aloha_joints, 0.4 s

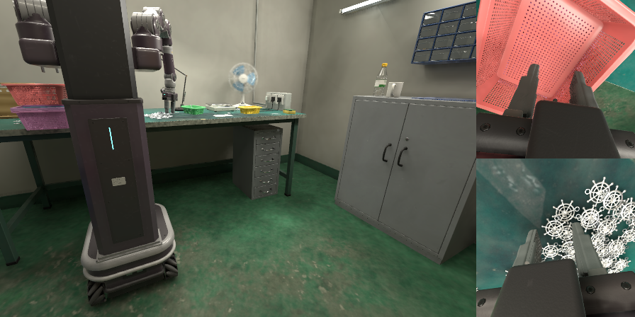R joints 23 65 16 84 14 20 110, 432 -325 782, -4 10 -99, -56 82 10, 41. L joints 12 11 18 129 0 22 0, 326 244 1014, -1 0 -100, 20 -98 0, 42. Torso joints 776. Base. Camera -1108 -65 963, 84 -43 -32, -45 -89 2
[0.206, 0.198, 0.317, 2.246, -0.002, 0.391, -0.008, 0.45, 0.396, 1.133, 0.276, 1.470, 0.238, 0.341, 1.921, 0.44, 0.776, 0.000, 0.000, 0.000]

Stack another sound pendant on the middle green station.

[0.207, 0.198, 0.317, 2.245, -0.002, 0.391, -0.008, 0.45, 0.386, 1.142, 0.275, 1.465, 0.223, 0.333, 1.944, 0.41, 0.776, 0.000, 0.000, 0.000]
